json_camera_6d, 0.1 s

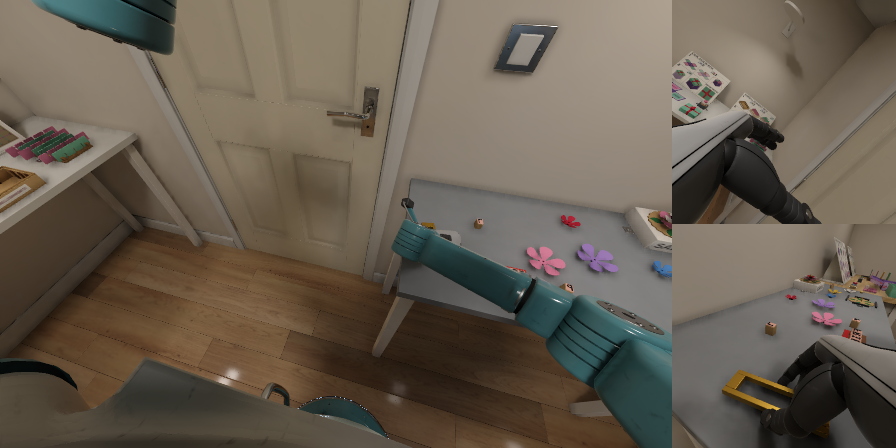R 264 46 670, 4 11 99, 100 6 -5, 20, tips 15 21 124, 15 70 126, 6 43 74. L -253 -288 264, -9 -70 71, 100 -7 6, 96, tips 15 12 123, 21 -106 124, 4 -106 125. Base. Camera 561, 0 -64 -77
{"right": {"position": [0.264, 0.046, 0.670], "rotation": [0.065, -0.992, 0.111, 0.997, 0.059, -0.051], "gripper": 0.020, "thumb": [0.015, 0.021, 0.124], "index": [0.015, 0.070, 0.126], "middle": [0.006, 0.043, 0.074]}, "left": {"position": [-0.253, -0.288, 0.264], "rotation": [-0.009, -0.713, -0.702, 0.996, -0.069, 0.057], "gripper": 0.096, "thumb": [0.015, 0.012, 0.123], "index": [0.021, -0.106, 0.124], "middle": [0.004, -0.106, 0.125]}, "base": [0.000, 0.000, 0.000]}

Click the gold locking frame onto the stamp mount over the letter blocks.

{"right": {"position": [0.264, 0.046, 0.670], "rotation": [0.065, -0.992, 0.111, 0.997, 0.059, -0.051], "gripper": 0.004, "thumb": [0.017, 0.037, 0.121], "index": [0.018, 0.053, 0.121], "middle": [0.007, 0.043, 0.071]}, "left": {"position": [-0.253, -0.288, 0.264], "rotation": [-0.009, -0.713, -0.701, 0.996, -0.069, 0.057], "gripper": 0.096, "thumb": [0.015, 0.012, 0.123], "index": [0.021, -0.106, 0.124], "middle": [0.004, -0.106, 0.125]}, "base": [0.000, 0.000, 0.000]}
